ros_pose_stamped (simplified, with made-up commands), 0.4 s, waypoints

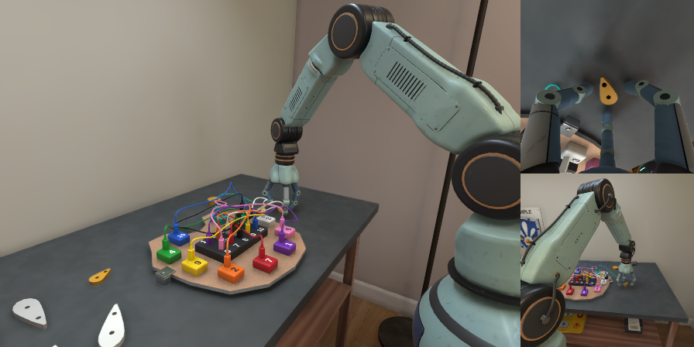R 470 -226 775, 0 0 -100, -99 -17 0, 52, tips 0 -33 146, 31 18 146, -28 17 147. Base. Camera 34 569 1143, 53 -80 -27, -83 -56 3
pose: {position: {x: 0.4702, y: -0.2257, z: 0.7754}, orientation: {x: -0.764, y: 0.646, z: 0.001, w: 0.002}}
gripper: {position: 0.0519}
thumb: {thumb_x: 0.0000, thumb_y: -0.0327, thumb_z: 0.1464}
index: {index_x: 0.0314, index_y: 0.0184, index_z: 0.1464}
middle: {middle_x: -0.0282, middle_y: 0.0166, middle_z: 0.1465}
base: {forward: 0.0000, left: 0.0000, turn_left: 0.000}

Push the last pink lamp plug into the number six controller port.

pose: {position: {x: 0.4671, y: -0.2332, z: 0.8243}, orientation: {x: -0.764, y: 0.646, z: 0.001, w: 0.003}}
gripper: {position: 0.0500}
thumb: {thumb_x: 0.0000, thumb_y: -0.0328, thumb_z: 0.1464}
index: {index_x: 0.0291, index_y: 0.0168, index_z: 0.1464}
middle: {middle_x: -0.0288, middle_y: 0.0172, middle_z: 0.1465}
